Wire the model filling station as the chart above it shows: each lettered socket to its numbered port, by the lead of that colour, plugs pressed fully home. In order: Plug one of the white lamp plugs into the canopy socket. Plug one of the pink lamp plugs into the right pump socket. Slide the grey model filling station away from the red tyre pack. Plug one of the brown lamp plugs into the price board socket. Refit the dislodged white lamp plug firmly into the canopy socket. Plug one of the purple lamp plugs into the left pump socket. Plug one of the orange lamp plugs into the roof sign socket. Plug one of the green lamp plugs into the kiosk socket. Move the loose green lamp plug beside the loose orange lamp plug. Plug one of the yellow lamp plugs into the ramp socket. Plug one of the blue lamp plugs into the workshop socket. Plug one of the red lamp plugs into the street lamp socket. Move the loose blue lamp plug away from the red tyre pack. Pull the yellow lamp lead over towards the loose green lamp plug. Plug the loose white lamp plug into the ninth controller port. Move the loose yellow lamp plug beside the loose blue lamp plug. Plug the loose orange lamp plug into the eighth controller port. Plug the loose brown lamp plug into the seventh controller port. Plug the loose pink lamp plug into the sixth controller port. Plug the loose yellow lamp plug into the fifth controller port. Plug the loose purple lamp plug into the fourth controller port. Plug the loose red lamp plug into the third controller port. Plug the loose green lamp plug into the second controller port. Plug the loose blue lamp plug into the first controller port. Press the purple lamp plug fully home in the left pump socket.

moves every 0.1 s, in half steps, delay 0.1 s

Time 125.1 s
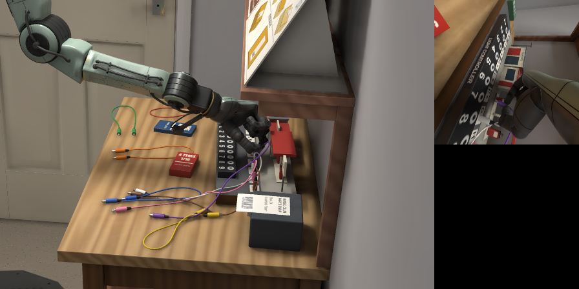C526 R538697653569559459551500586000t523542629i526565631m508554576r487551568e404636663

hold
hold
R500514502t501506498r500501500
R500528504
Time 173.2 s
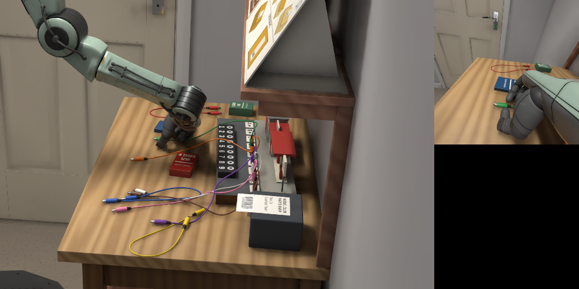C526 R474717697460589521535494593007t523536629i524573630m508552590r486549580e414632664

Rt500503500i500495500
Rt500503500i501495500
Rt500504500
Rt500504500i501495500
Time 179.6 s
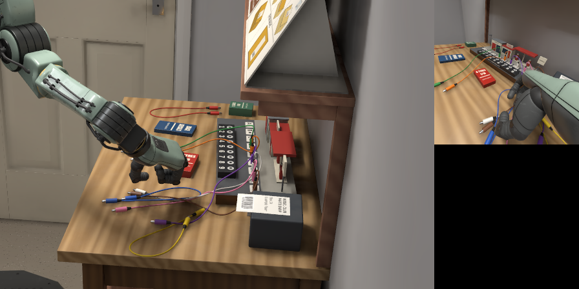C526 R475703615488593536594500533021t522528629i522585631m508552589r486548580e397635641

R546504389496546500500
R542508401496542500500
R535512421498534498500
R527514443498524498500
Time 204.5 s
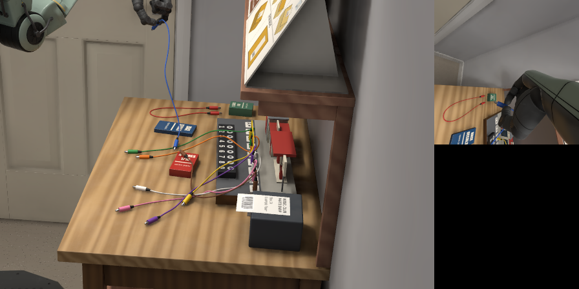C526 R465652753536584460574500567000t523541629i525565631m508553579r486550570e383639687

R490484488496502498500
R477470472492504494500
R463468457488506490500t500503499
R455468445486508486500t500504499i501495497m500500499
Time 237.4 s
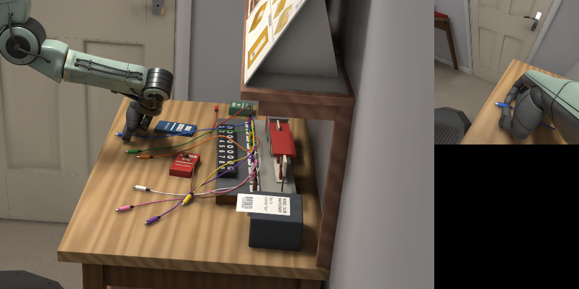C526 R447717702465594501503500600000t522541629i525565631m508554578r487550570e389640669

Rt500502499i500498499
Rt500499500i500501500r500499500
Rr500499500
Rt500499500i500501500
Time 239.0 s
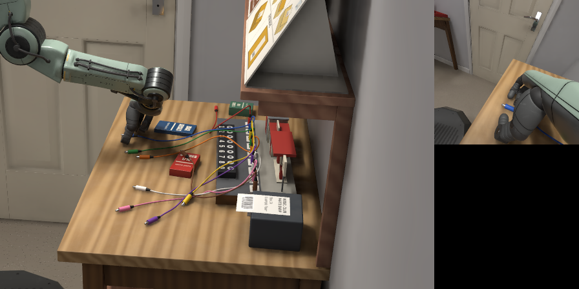C526 R447717702465594501503500600026t522523629i522585630m508552589r487549579e388640669

R500494500t500504500
R500486500t500503500
R506480490500506498500
R516478476500518496500
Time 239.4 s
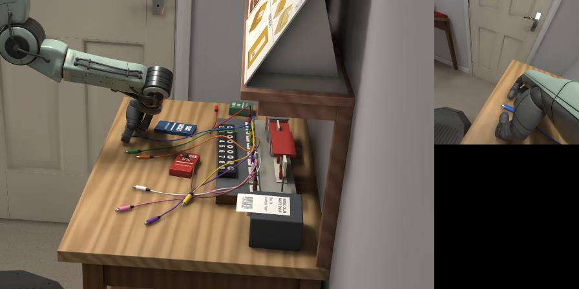C526 R447715702466594501504500600022t522527629i522585630m508552589r487549579e387641669

R523478464500534494500
R529478455500548492500
R533478451500560490500
R537476445498570488500
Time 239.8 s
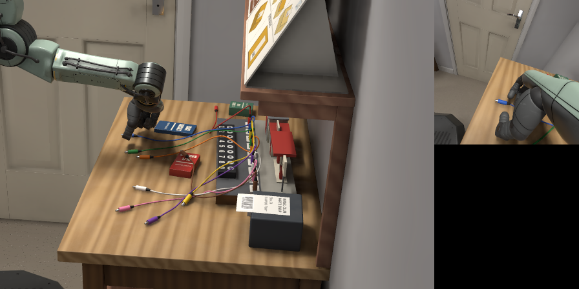C526 R452711695471595509527499596022t522527628i522585630m508552589r487549579e381641667

R537478443494572488500
R537480443492572488500
R539482443490574488500
R541482445490574490500
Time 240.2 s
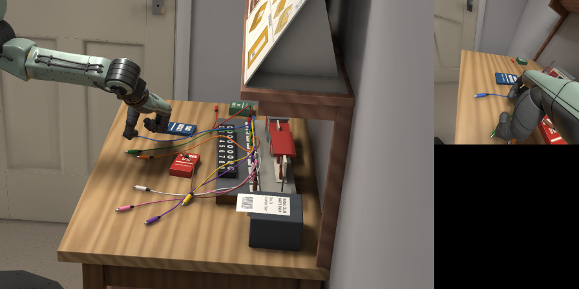C526 R461706683487597518573497568022t522527628i522585630m508552589r487549579e367642669

R539484449490568492500
R535486453488562492500
R533488457488558494500
R529490463490552496500
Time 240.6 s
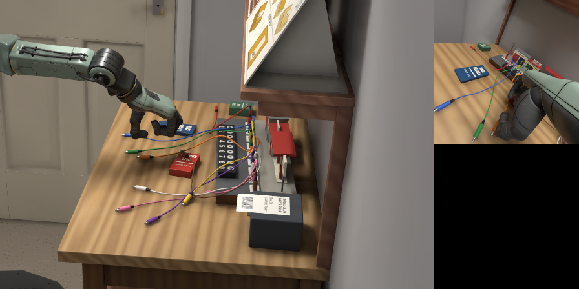C526 R470702671501599514597496522022t522527628i522585630m508552589r487549579e358641672

R529490465490548496500
R529490465488548498500
R529492465488548498500
R529492467490546498500
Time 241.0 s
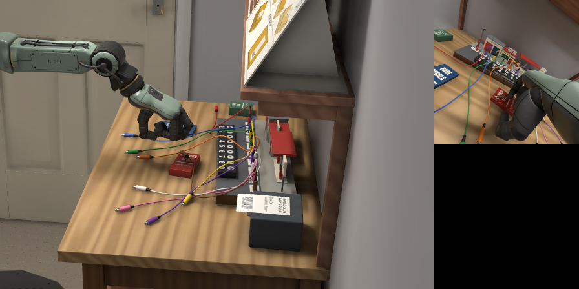C526 R477700663506600506599495484022t522527628i522585630m508552589r487549579e357641670

R531494465490550502500
R535494461488554502500
R539492457488558504500
R545492451488566506500
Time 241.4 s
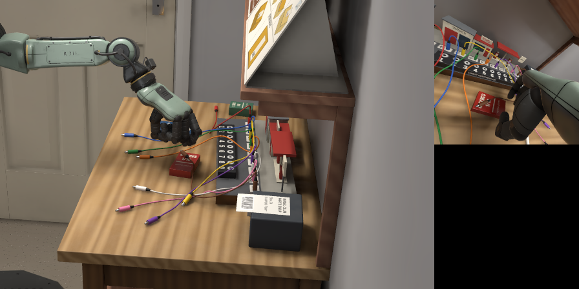C526 R484699653505600495583493444022t522527628i522585630m508552589r487549579e370642668

R547494447488570508500
R545496449488568510500
R543498453490562510500
R539502457492556510500
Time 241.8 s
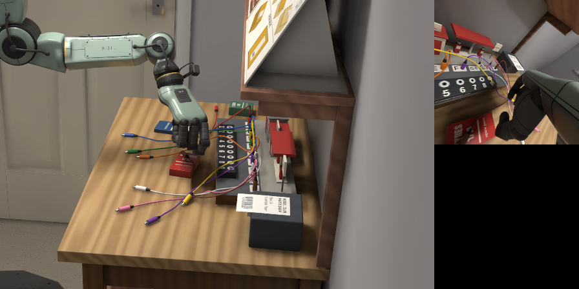C526 R493698643497599489550492414022t522527628i522585630m508552589r487549579e390640669

R535504459494550508500
R529506465496540508500
R523508472498528506500
R514506482498516504500
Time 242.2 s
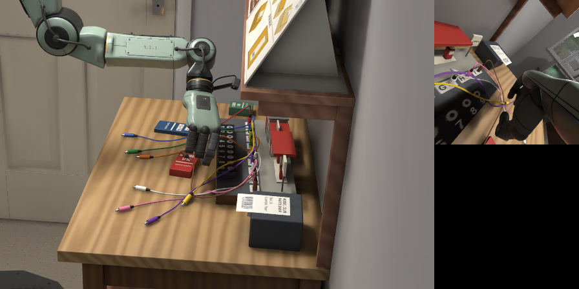C526 R500699634486598488515490402022t522527628i522585630m508552589r487549579e414632669

R506502492
R502500498
hold
hold
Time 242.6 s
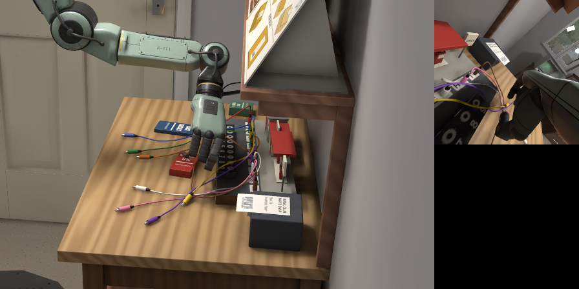C526 R502700631483598489508490401022t522527628i522585630m508552589r487549579e420629668

R500516496i500499500
R498532492t500504500i500496500
R498538492
R500536492t501500500i500499500
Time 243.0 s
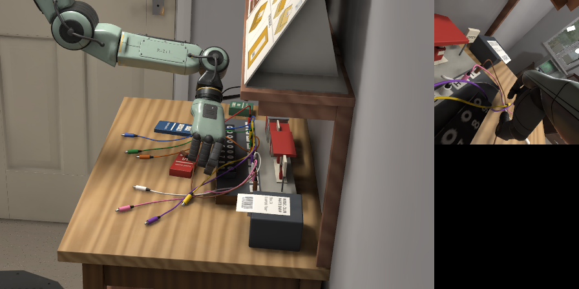C526 R501705630483598488508490401019t522529629i523583630m508552589r487549579e422629668

R500536492t500502499i500498499m500500498r500500499
R500532492t500501500i500499500m499500500r500500501
R498520496t500499500
Rt500502500i500496500m500500499r500500498
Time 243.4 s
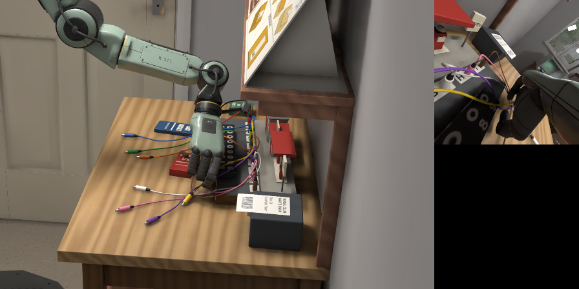C526 R501712628483598488508490401016t522531628i523581630m508552588r487549579e424627667

Rt500499500i500499500m500500501r500499500
Rt500503499i500498499m500500499r500500499
Rt500501500i500502500m500500502r500500501
Rm500500501
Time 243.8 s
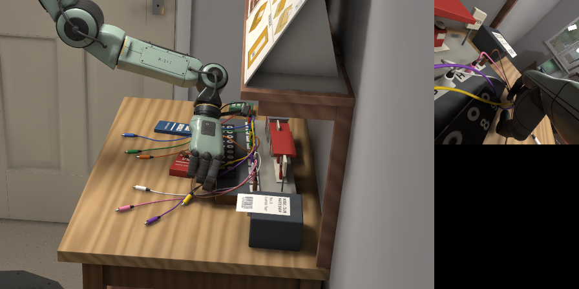C526 R501712628483598488508490401014t522532628i523579630m508552588r487548579e424627667

Rr500500501
R500500500t500501501i500499501
Rt500504500i500496500
R502500500i500495500
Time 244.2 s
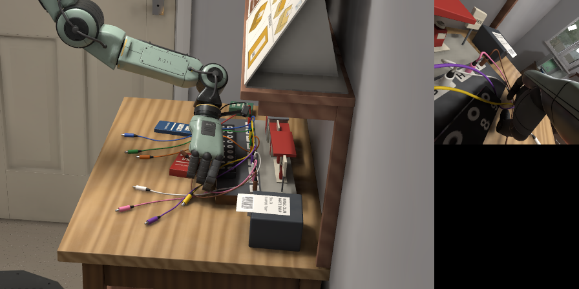C526 R501712628483598488508490401013t522534629i523579631m508552590r487548580e424627667

Rt500504500i501495500
Ri501495500
Ri501495500
Rt499502500i500495500
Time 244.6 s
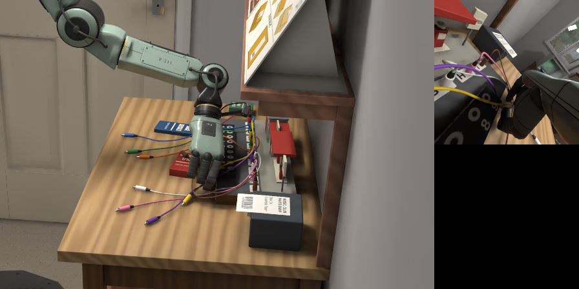C526 R502712628483598488508490401006t523538629i524573631m508552590r487548580e424627667

Rt500502500i500495500
Rt500503500i500495500
Rt500504500i501495500
Rt500504500i501495500
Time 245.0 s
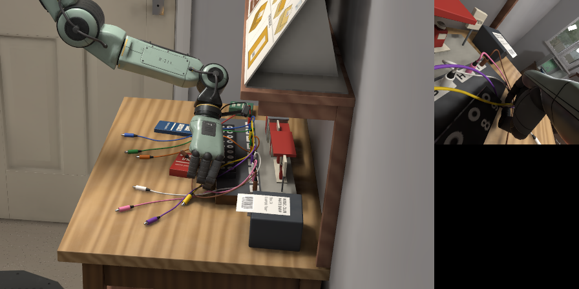C526 R502712628483598488508490401000t522541629i525567631m508552589r487548580e424627667

Rt500504500i501495500
Rt500504500i500495499
Rt500505500i500495499
Rt500505500
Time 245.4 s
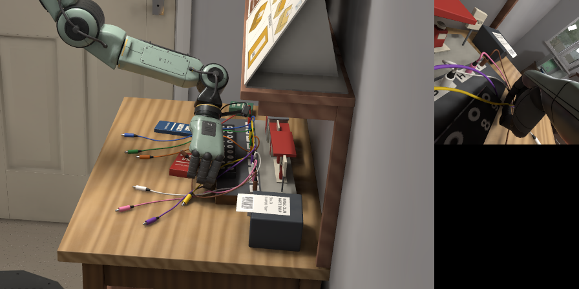C526 R502712628483598488508490401000t522545629i525561631m508552589r487548580e424627667

Rt500505499
Rt500506499
Rt500501499i500498499
Rt501504497i501496497m500500499r500500499
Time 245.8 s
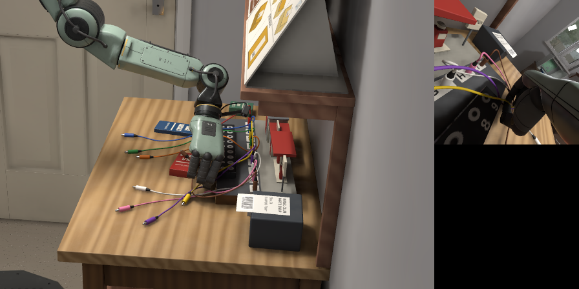C526 R502712628483598488508490401000t522548630i525562632m508552589r487548580e424627667

Rt501506496i502493495m500500496r500500496
Rt501507496i502493495
Rm500500496r500500496
Rm500500496r500500497
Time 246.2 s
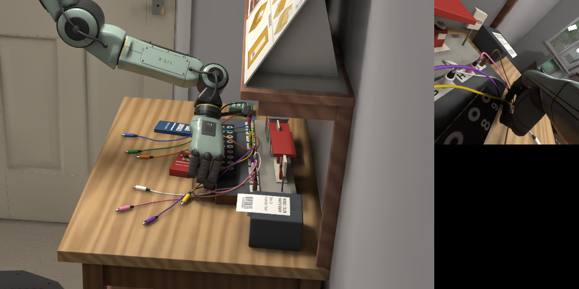C526 R501712628483598488508490401000t523547629i527561631m508552586r487548576e424627667

Rm500500496r500500497
Rm500500496r500501497
Rm500500496r500501497
Rm500500496r500501497
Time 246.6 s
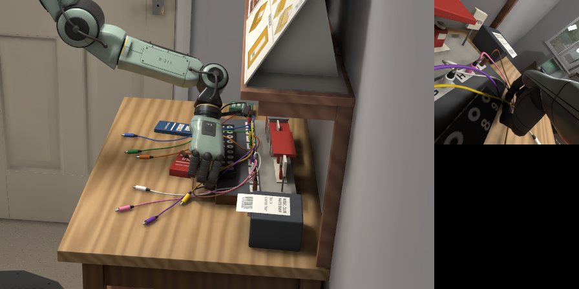C526 R502712628483598488508490401000t523547629i527561631m508552581r487549572e424627667

R500490500m500500497r500501497
R498476500m500501497r500501497
R494460502r500501498
R488446506m500501499r500502499
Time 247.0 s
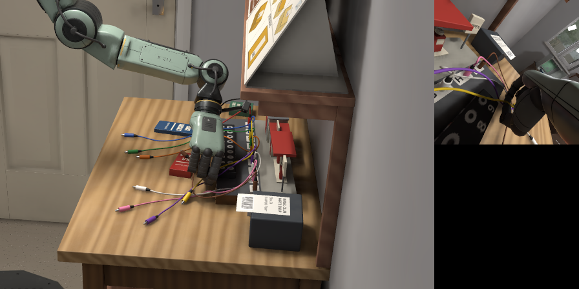C526 R501707628484598489508490401000t523547629i527561631m508553576r487551568e421629667

R480434510500498500500
R472430515500494500500
R468432519500492502500
R460436525502488502500
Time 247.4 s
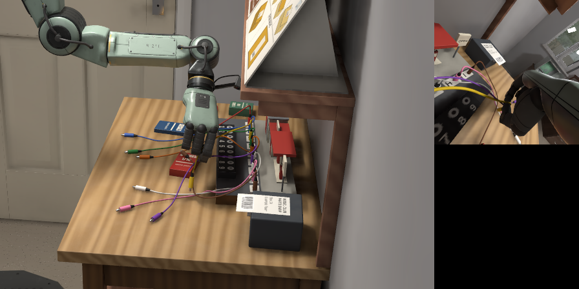C526 R497694631485598488511490401000t523547629i527561631m508554576r487552568e413633668

R453438531502484502500
R441446541502478502500
R431454553502474502500
R427468563502470502500
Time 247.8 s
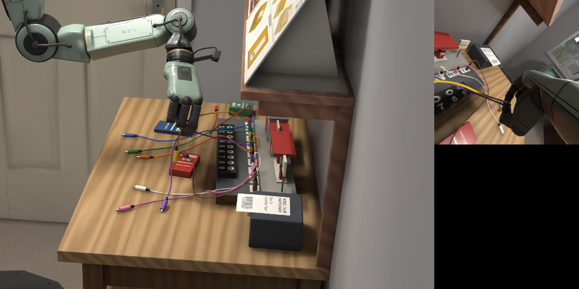C526 R485681639487598487525491404000t523547629i527561631m508554576r487552568e399638670

R427480571502470504500
R425492575504472504500
R429502579504474502500
R435514583504476504500
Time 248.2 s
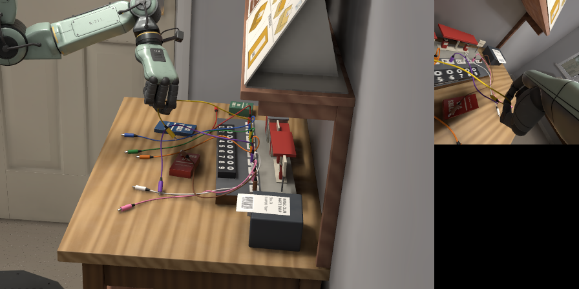C526 R470677655489598486546493412000t523548629i527560630m508554576r487552568e379641670

R444522585506480504500
R448528585506486504500
R450534585506490504500
R455544581506494504500
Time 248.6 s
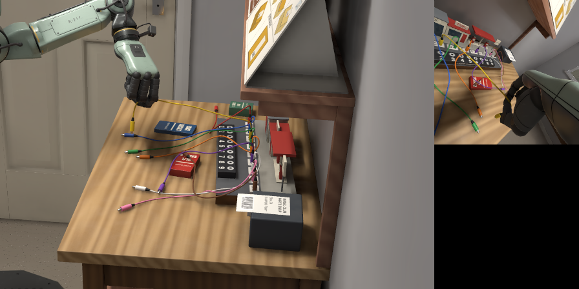C526 R457682673489598487558495418000t522548629i527561630m508554576r487552568e367642666

R463558575506498506500
R485576558504504506500
R511588540504506502500
R526586522504504502500
